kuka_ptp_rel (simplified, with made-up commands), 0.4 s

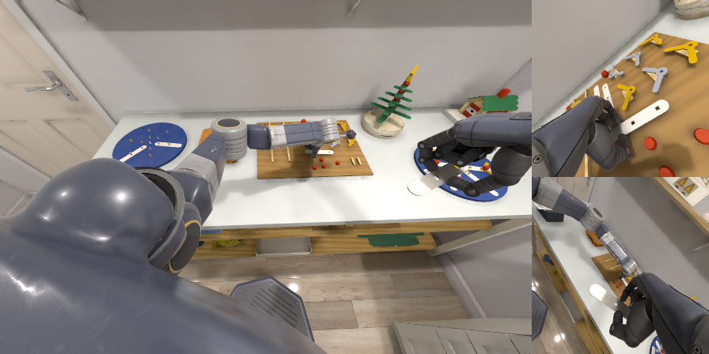R joints 49 99 -49 104 110 -89 5, 394 -108 351, 0 1 -100, 50 87 0, 10, tips 18 29 106, 18 64 108, 6 45 64, -10 42 58, -22 42 53. L joints 17 74 -90 54 40 -73 81, 676 166 19, 0 0 -100, -82 -57 0, 9, tips 18 -29 107, 18 -63 108, 6 -44 65, -10 -41 58, -21 -40 53. Torso joints 582. Base. Head 32 53. Camera 97 39 584, 51 32 -80, 53 -85 0

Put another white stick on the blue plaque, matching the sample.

R: PTP_REL {A1 0.02, A2 -0.08, A3 -0.07, A4 0.11, A5 -0.07, A6 0.07, A7 0.01}
R: GRIP(0.0)
L: PTP_REL {A1 8.77, A2 2.24, A3 -0.18, A4 11.55, A5 0.51, A6 -8.84, A7 6.64}
L: GRIP(0.0)
